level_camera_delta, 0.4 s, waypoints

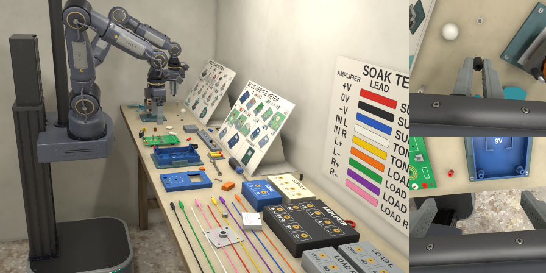R -169 478 1553, 0 100 0, 29 0 -96, 110. L -144 525 2154, 0 100 0, -75 0 -66, 12. Base. Camera 646, 1 34 94, 100 -3 0

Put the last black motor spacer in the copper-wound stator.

R500500500500500500500 L469426468500501500488 B500500500
